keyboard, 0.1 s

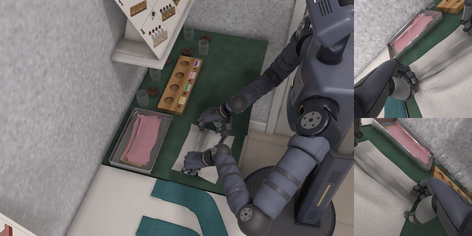R 79 1345 975, 0 100 2, -96 0 28, 46, tips 15 16 124, 21 77 125, 4 77 125, -13 78 122, -27 79 110. L 9 1340 783, -2 100 1, 92 2 -39, 0, tips 17 -41 122, 21 -57 123, 4 -47 126, -12 -47 121, -27 -89 109. Base. Camera 1372, -4 79 61, 100 5 0

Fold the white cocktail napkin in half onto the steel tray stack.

R> f5 w1 x1
